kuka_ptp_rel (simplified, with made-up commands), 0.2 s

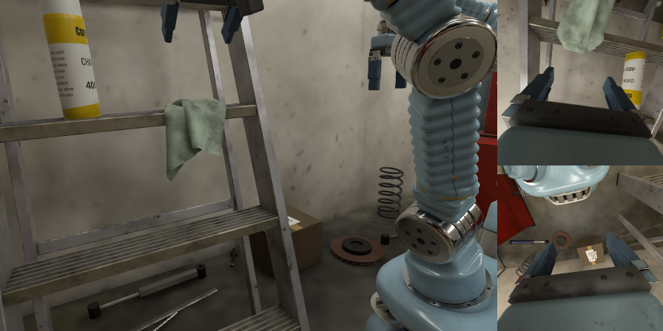R joints -68 24 -15 60 -6 112 52, 308 61 779, 0 0 -100, -1 100 0, 94. L joints 4 -13 -49 48 25 93 -54, 261 591 887, 82 1 -57, -1 100 0, 94. Torso joints 74. Camera -249 760 794, 87 -42 -26, -45 -89 -5

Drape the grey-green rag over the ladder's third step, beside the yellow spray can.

R: PTP_REL {A1 5.47, A2 2.21, A3 1.19, A4 -1.55, A5 2.87, A6 -6.21, A7 -8.62}
